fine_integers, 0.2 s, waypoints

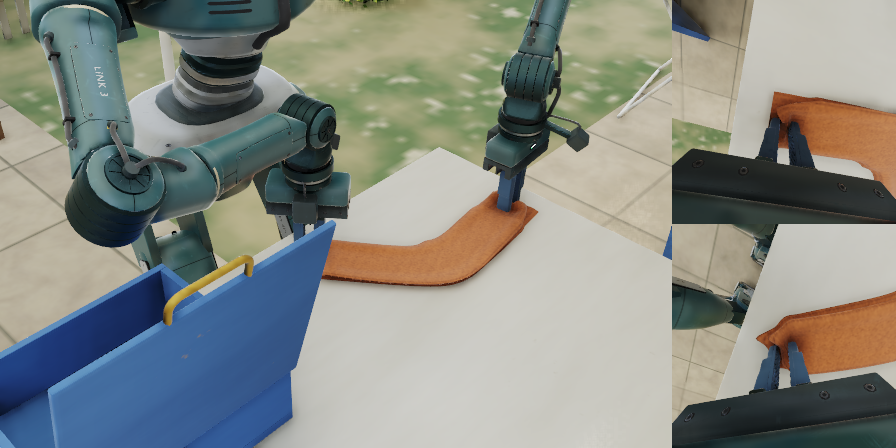R 255 -39 18, 0 0 -100, 71 71 0, 14. L 353 273 19, 0 -1 -100, 18 -98 1, 14. Base. Camera 996 -594 768, -62 50 -61, 63 78 0
25487,-3861,1830,12028,28989,35,1369,35322,27308,1904,31194,2878,-67,1376,0,0,0

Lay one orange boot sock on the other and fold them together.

25093,-4188,1630,12040,28981,57,2785,35278,27730,1804,31194,2947,-54,2761,-22,-10,0
